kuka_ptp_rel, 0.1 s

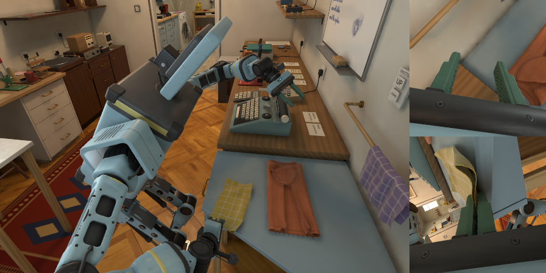R joints 53 84 -58 127 145 -27 -8, 353 -208 749, 18 89 -42, -9 -41 -91, 3. L joints 124 65 -71 113 81 -49 -18, 611 235 1034, 71 -50 -50, -71 -50 -50, 49. Torso joints 301. Base. Camera 424 -732 1459, -18 82 -55, 98 19 -4

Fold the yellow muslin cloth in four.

R: PTP_REL {A1 0.54, A2 0.28, A3 0.11, A4 0.79, A5 -0.79, A6 0.23, A7 1.50}
R: GRIP(2.7)
